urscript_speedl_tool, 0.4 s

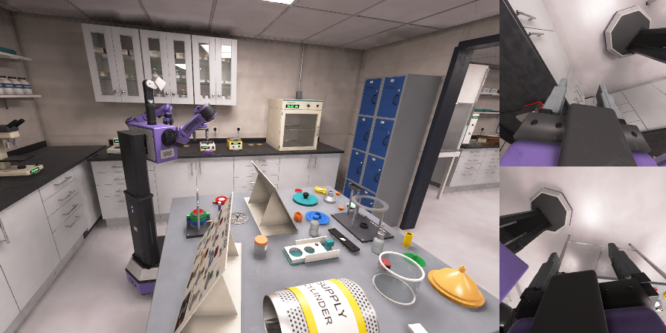R -384 334 1671, 0 100 0, 83 0 55, 94. L -757 334 1993, 0 100 0, -28 0 -96, 58. Base. Camera 646, 1 32 95, 100 -4 0

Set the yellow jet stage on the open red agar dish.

speedl(in_tool([0.000, 0.000, 0.000, 0.00, 0.00, 0.00]), a=5) # right
rq_move(0) # right
speedl(in_tool([0.000, 0.000, 0.000, 0.00, 0.00, 0.00]), a=5) # left
rq_move(98) # left
set_base([0.274, -0.033, -0.607])
